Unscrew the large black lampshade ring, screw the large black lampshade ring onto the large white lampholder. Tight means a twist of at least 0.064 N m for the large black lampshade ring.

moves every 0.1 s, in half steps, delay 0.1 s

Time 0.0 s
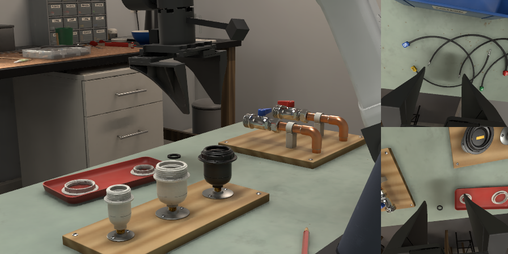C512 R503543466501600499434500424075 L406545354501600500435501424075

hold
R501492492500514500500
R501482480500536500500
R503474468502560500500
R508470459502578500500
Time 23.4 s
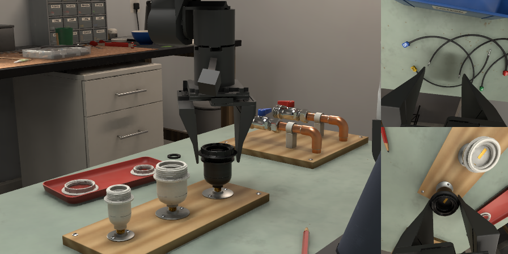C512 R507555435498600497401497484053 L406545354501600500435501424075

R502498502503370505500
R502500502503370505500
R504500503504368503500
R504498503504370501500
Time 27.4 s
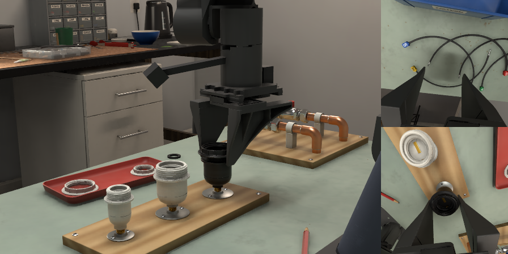C512 R507555436497600497440501580053 L406545354501600500435501424075

R500500500504452501496
R502498500504406503500
R500498498504376503500
R502498498504370503500
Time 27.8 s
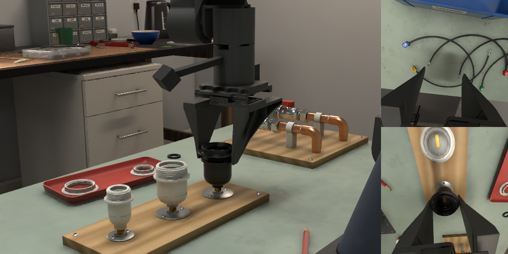C512 R507555435498600498413499550053 L406545354501600500435501424075

R504500501504368503500
R502500502501368504500
R504500501502370502500
R504500503504372503500
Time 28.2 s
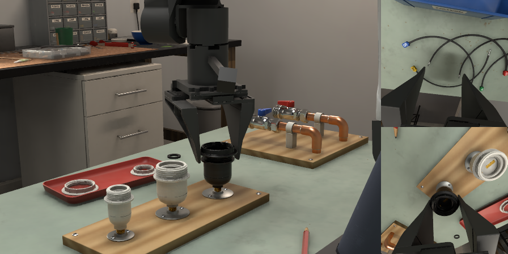C512 R508555435497600497407496462053 L406545354501600500435501424075

R501500504504370503500
R501500504504370503500
R501500504503370505500
R501500504504370503500
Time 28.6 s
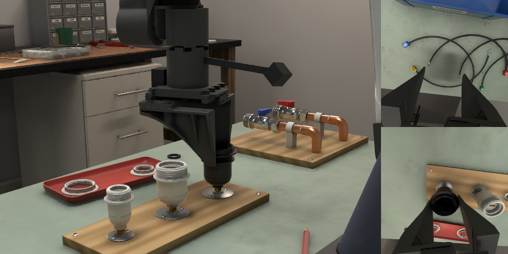C512 R508555435497600496471496404053 L406545354501600500435501424075

R503500505506372503500
R501500504505370505500
R501500504503370505500
R501500504506370503500
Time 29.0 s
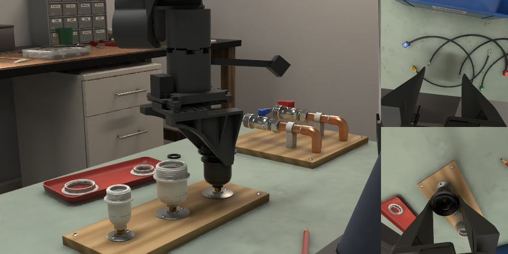C512 R508555435498600496557498418053 L406545354501600500435501424075

R501500506505370505500
R499500504505374505500
R499500504504402503500
R499500504504434503500
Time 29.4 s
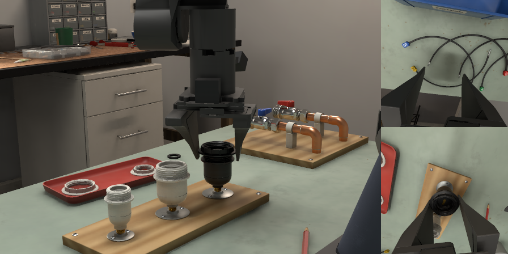C512 R508555435498600496599501490053 L406545354501600500435501424075

R500500502504462503500
hold
R500500500
hold
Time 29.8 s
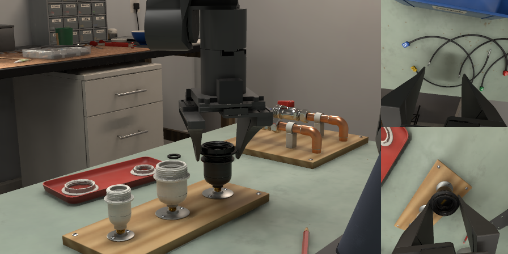C512 R508555435498600496599502513053 L406545354501600500435501424075

R502500502500504500517
R502500502500520500500
R500500500500542498500
R500500502500578498500
R498500500498608498500
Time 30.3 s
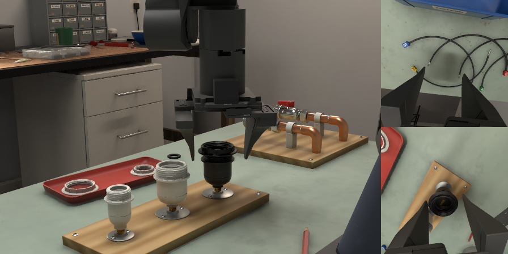C512 R509555435498600496600502499070 L406545354501600500435501424075

R498498500498624498500
R496498499499628496500
R496498499499628496500
R498500502499630496500
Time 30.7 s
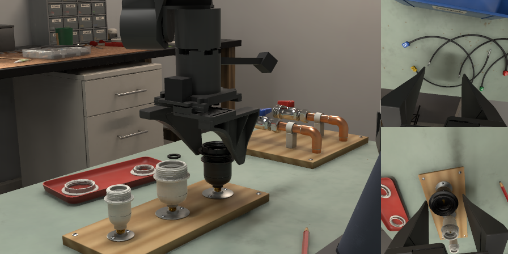C512 R509555435498600497569499427070 L406545354501600500435501424075

R498498502498630498500
R498498502498628498500
R500498500497628495500
R498498502497630495500
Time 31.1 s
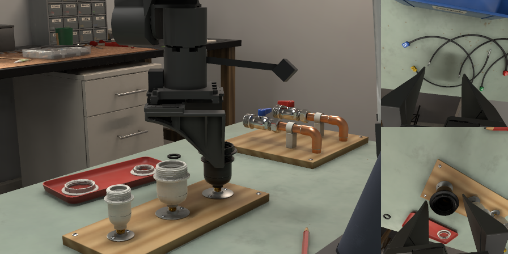C512 R508555435497600497487497401070 L406545354501600500435501424075

R498498502497630495500
R498498502497628495500
R502498500497630495500
R502498500496632497500
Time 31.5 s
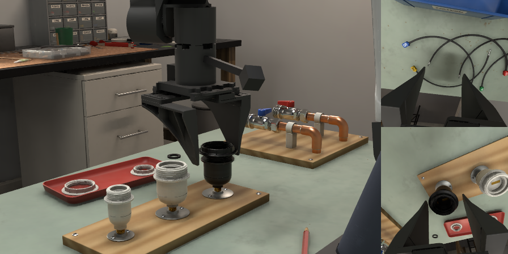C512 R507554435498600497415497448070 L406545354501600500435501424075

R502498498496630497500
R500498500496628497500
R500498500496630497500
R500498500496620497480
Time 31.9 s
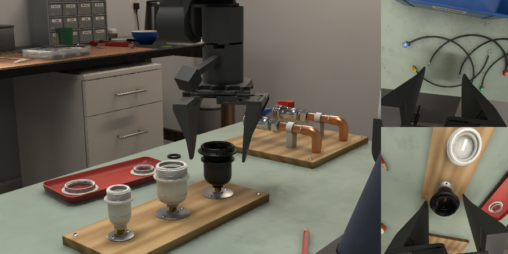C512 R507554435497600497407499536070 L406545354501600500435501424075

R500500500498582498500
hold
R500500502500508500500
R500500500500494500500
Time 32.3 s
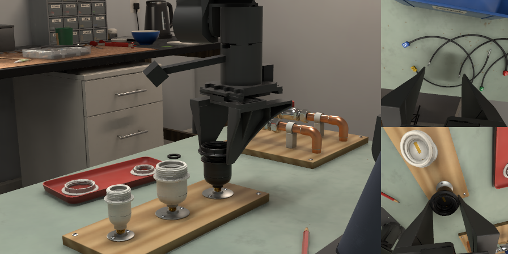C512 R507554435498600498440501580053 L406545354501600500435501424075

R500500498502452502496
R500500500502404502500
R500500498504376503500
R500500498504372503500
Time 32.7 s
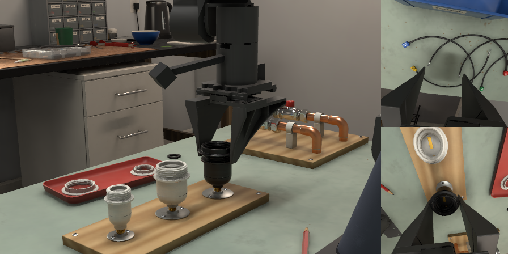C512 R507554436497600498419499558053 L406545354501600500435501424075

R502500500502370502500
R502500500502370502500
R502500502504372503500
R502502502504372503500
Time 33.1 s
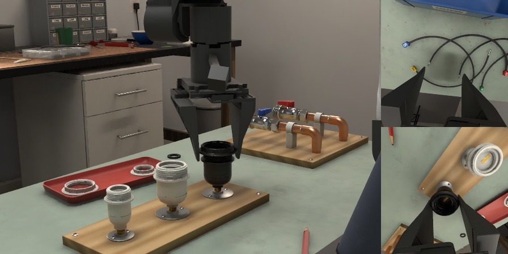C512 R508554435497600497404497473053 L406545354501600500435501424075

R502502502504370503500
R501500504504370503500
R502500502504370503500
R501500504504370503500
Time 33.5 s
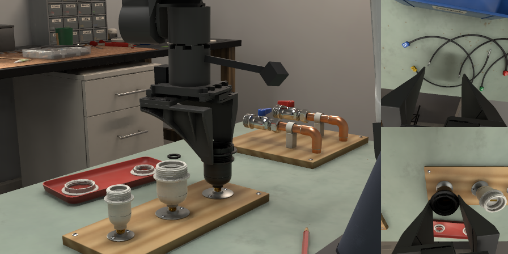C512 R508554435498600497460496408053 L406545354501600500435501424075

R501500504504372503500
R501502504505370505500
R501502504505368505500
R501500504503368505500
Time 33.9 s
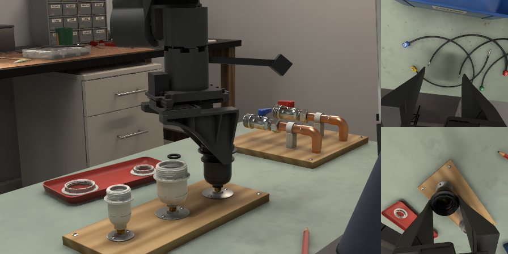C512 R508554435498600496546497411053 L406545354501600500435501424075

R499500504503370505500
R499500504505376505500
R499500504506400503500
R499500504504432503500
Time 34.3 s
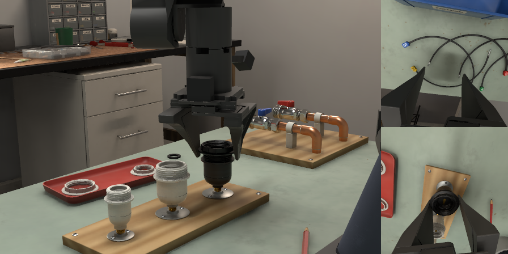C512 R508554435498600496598501481053 L406545354501600500435501424075

R498500500502464502500
hold
hold
R500500502500516500517
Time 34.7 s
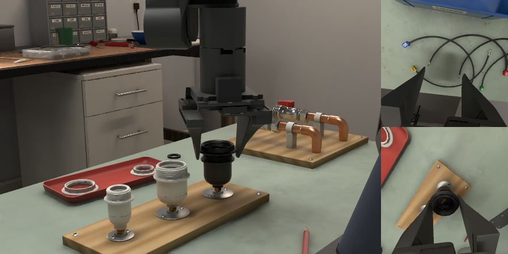C512 R508554435498600496599502511053 L406545354501600500435501424075

R500502502500540500500
R500500502500576498500
R498500500498604498500
R496498499498620498500
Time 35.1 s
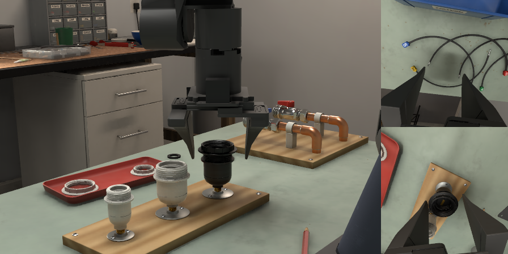C512 R509555435499600497599501484070 L406545354501600500435501424075

R496498499499622496500
R496498499499622496500
R498500502498624498500
R498498502498624498500
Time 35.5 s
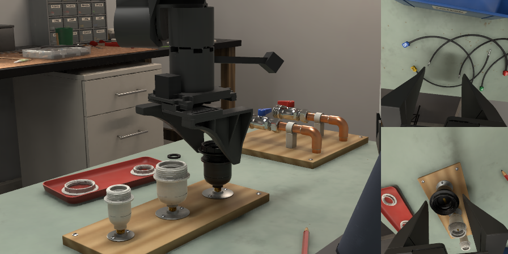C512 R508554435498600497554498416070 L406545354501600500435501424075

R498498500497626495500
R496498501497624495500
R498500502499624496500
R498500502499624496500
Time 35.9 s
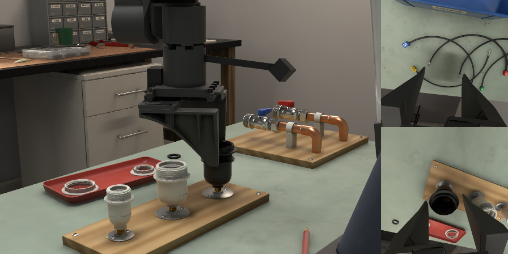C512 R508554435498600497471496404070 L406545354501600500435501424075

R500498500496624497500
R502498498496622497500
R502496500496624497500
R498496502496624497500
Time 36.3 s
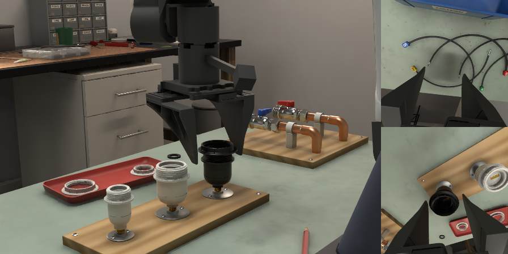C512 R507554435498600497409497459070 L406545354501600500435501424075

R497498504498616498480
R500500502498578498500
R502500500500532500500
hold
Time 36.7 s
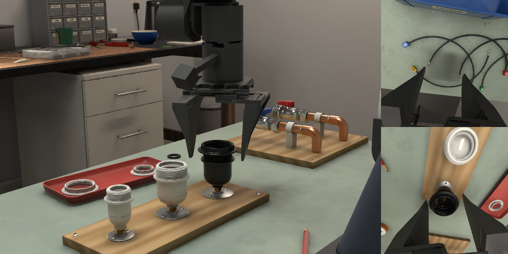C512 R507554435498600497405499531070 L406545354501600500435501424075

hold
hold
hold
hold
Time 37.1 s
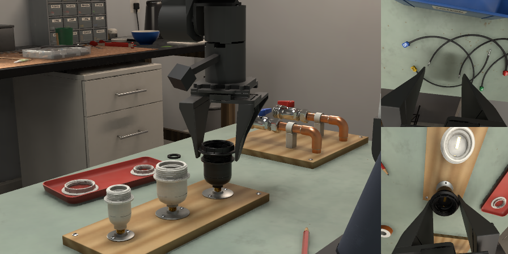C512 R507554435498600497406499534053 L406545354501600500435501424075

R500498502500494502496
R500496500502454502500
R500494500504408503500
R502492502503382505500
R499492504503376505500
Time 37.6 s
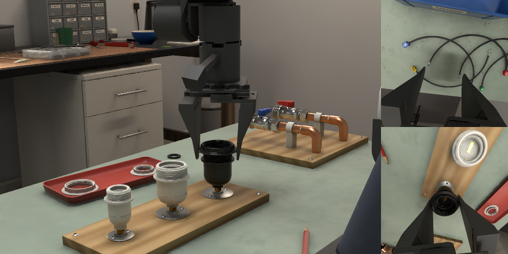C512 R507554435498600497401498514053 L406545354501600500435501424075

R501492504503374505500
R499492504505374505500
R499492506505376505500
R499490504503376505500
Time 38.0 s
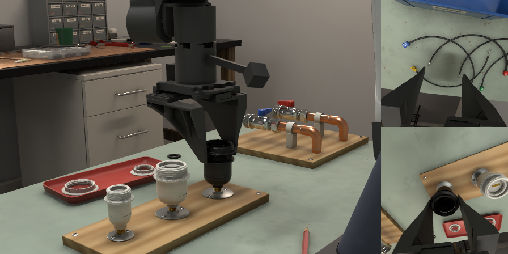C512 R508554435498600496424496435053 L406545354501600500435501424075

R499490504503374505500
R499490506503376505500
R499490504503374507500
R499488506503374509500
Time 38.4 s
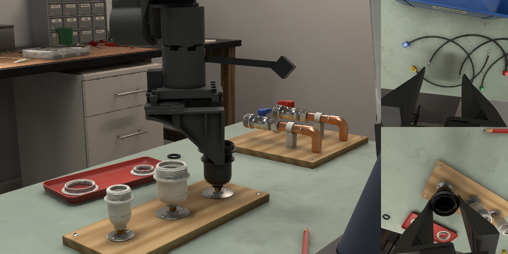C512 R508554435500600496510496401053 L406545354501600500435501424075

R499488504503374507500
R499488504505374507500
R497486504505376509500
R497486504503378509500
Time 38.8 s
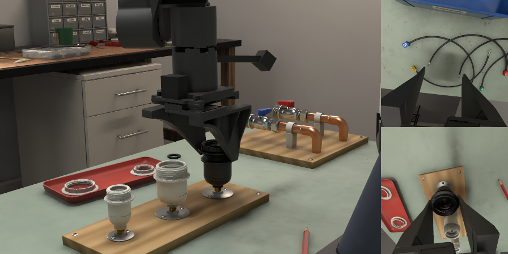C512 R508554435500600496582498442053 L406545354501600500435501424075

R497486504503402507500
R496486501505434505500
R502496500504464503500
R506500501
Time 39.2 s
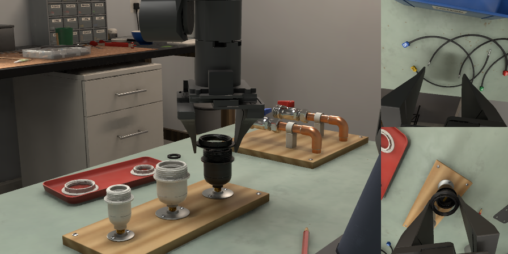C512 R507552435497600496600503506053 L406545354501600500435501424075

hold
R504500501500500498500
hold
R500498500
R493490495502496500500
R485484490502492500500
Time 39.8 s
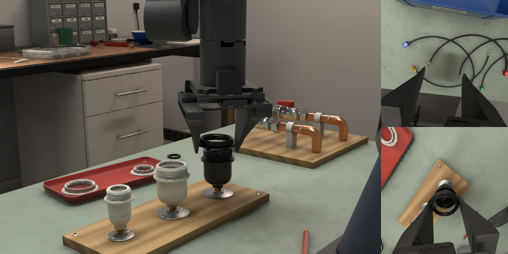C512 R508552435498600497599503513053 L406545354501600500435501424075

R475484476500486500500
R469488463500482498500
R463492454500476498500
R461496449500474500500
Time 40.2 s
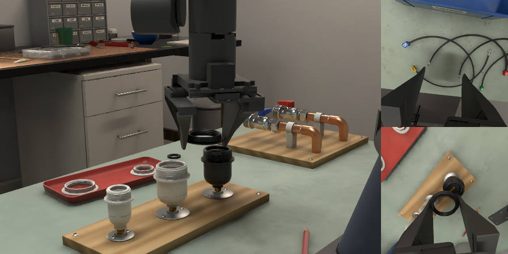C512 R503549429498600497597503522053 L406545354501600500435501424075

R461502449500476500500
R465506454502478498500
R469512465502482500500
R475514476500486500500
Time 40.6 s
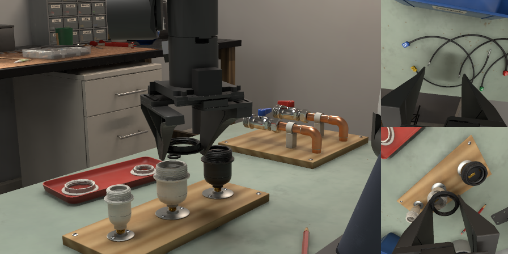C512 R496550420499600497593502537053 L406545354501600500435501424075

R486510488
hold
hold
hold
R492504497500498502500
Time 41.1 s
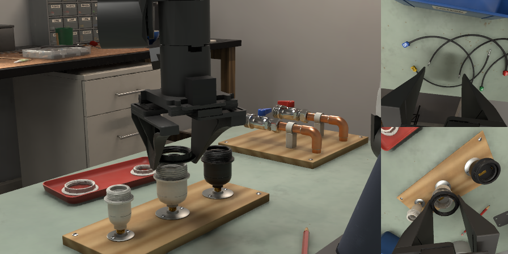C512 R494552418500600497591502541053 L406545354501600500435501424075

R490508496
R490510498
R494512499
R498514498
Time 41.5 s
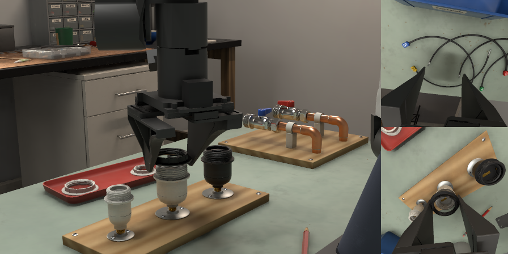C512 R492553418498600497591503541053 L406545354501600500435501424075

R500516498
hold
R499508496
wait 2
R500506498
R503506496
R503508496
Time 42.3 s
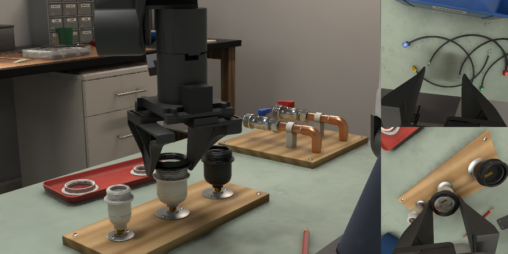C512 R493554418499600497591503541053 L406545354501600500435501424075

R503510496
hold
hold
R498508498498548498500
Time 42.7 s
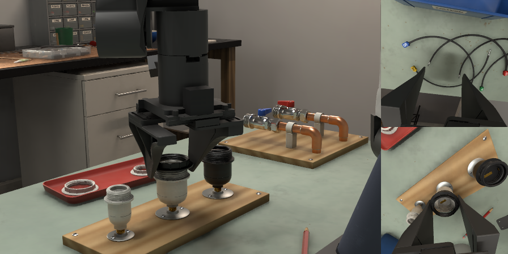C512 R493554418499600497591502541053 L406545354501600500435501424075

R498510500498598498500
R498510500499626496500
R498508498497628495500
R497508493497630495500
